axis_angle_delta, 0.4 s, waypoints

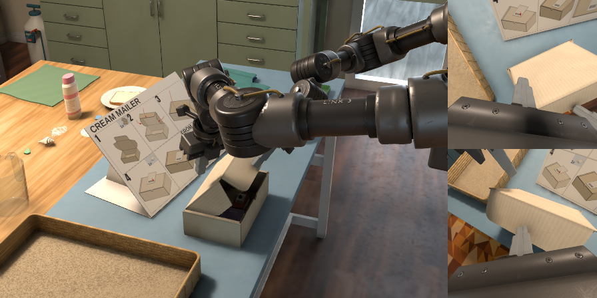R 541 -16 183, 47 43 -77, 68 -74 0, 0. L 651 85 196, 24 -15 -96, -55 -84 -1, 0. Base. Camera 102 1126 982, 36 -77 -53, -91 -41 -1

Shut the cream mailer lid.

right position: 0.0 0.0 0.0; rotation: 0.98 0.08 0.16 0.1; gripper: 0.0
left position: 3.2 -6.0 -3.0; rotation: 0.35 0.58 -0.74 5.4; gripper: 0.0
base: 0.0 0.0 0.0
